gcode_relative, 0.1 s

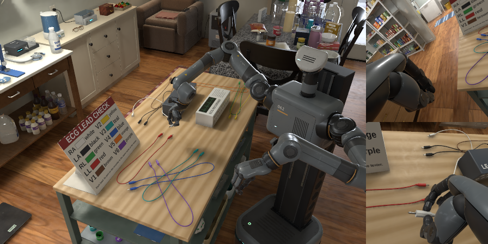R 445 -480 127, 30 27 -92, -21 -92 -34, 0, tips 16 34 107, 25 54 109, 6 45 64, -14 43 56. L 618 140 291, 16 -10 -98, -84 51 -19, 0, tips 16 -40 123, 24 -51 124, 6 -50 124, -13 -52 121. Base. Camera 1279 655 1129, -51 -64 -57, -78 62 0

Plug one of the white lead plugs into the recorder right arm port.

T1 M100 (index) 0.0 0.0 1.0
